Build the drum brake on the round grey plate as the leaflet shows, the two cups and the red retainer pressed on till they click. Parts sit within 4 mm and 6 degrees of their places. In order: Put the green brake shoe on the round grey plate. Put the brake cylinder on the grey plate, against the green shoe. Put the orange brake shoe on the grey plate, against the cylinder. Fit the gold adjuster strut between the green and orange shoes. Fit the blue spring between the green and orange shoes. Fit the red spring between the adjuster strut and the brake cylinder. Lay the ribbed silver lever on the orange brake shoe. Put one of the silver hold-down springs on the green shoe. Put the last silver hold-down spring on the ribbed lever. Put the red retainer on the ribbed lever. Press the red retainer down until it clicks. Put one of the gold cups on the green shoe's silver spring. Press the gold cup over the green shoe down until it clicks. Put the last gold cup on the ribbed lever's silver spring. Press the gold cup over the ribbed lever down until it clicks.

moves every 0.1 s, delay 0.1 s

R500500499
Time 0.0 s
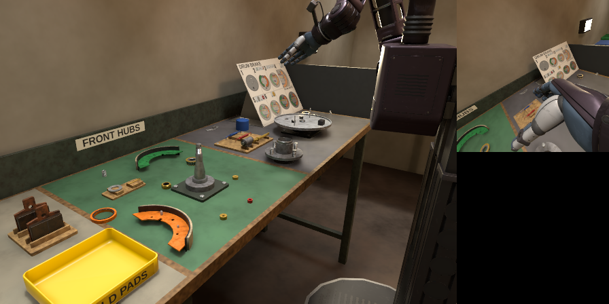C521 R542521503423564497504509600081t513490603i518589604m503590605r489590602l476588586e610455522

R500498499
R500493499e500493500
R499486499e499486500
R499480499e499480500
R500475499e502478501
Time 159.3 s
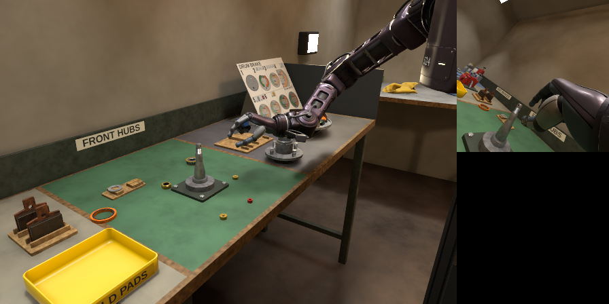C521 R504568451421558477441419499012t513522605i513556605m505536562r491534555l482532550e590534509

R504505490504500485500
R507512482507499477500
R510520474509499471500e475487494
R512527469510499467500e465486487
R513531468511498465500e461487480
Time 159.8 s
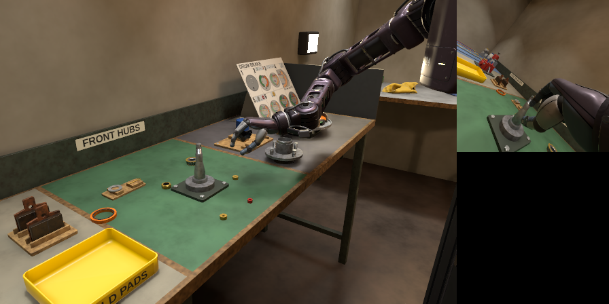C521 R508575443446583484417444492012t513522605i513556605m505536562r491534555l482532550e580529507

R514530471511498466500e461488475
R513526475510499469500e464489473
R509519482508500476500
R505512488505500483500
R503506494503500490500
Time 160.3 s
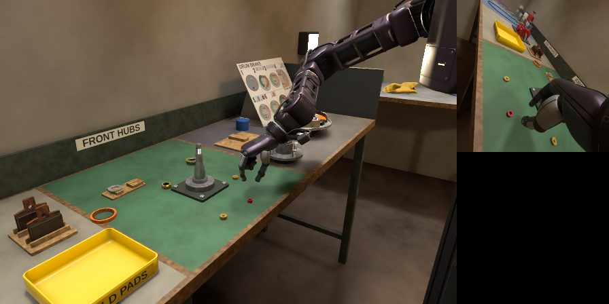C521 R514589431494600499401493485012t513522605i513556605m505536562r491534555l482532550e565525495

R502503497
hold
R501500499500500499500
hold
hold
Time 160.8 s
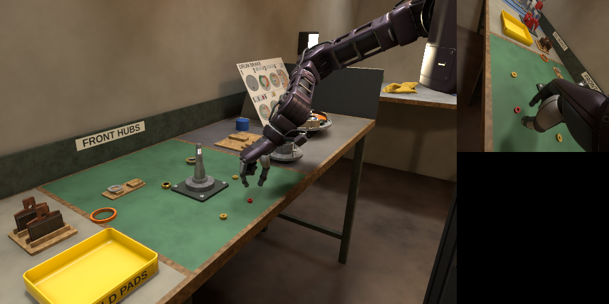C521 R515590430501600500401501485012t513522605i513556605m505536562r491534555l482532550e564525494

hold
R498508495500500501500
R495515492
R496517492500499501500
R498515495
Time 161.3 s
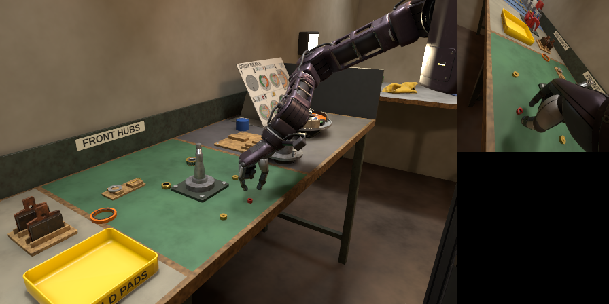C521 R514593429500600500401500485012t513522605i513556605m505536562r491534555l482532550e563527491

R500514497
R500513499
R500508499
hold
hold
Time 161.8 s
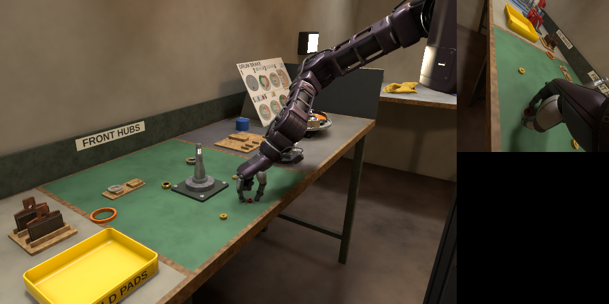C521 R513599428499600500401499484012t513522605i513556605m505536562r491534555l482532550e564530489

Rt500506500i500495500
hold
R501501499i500494500
Rt500506500i500494500
Rt500506500i500494500
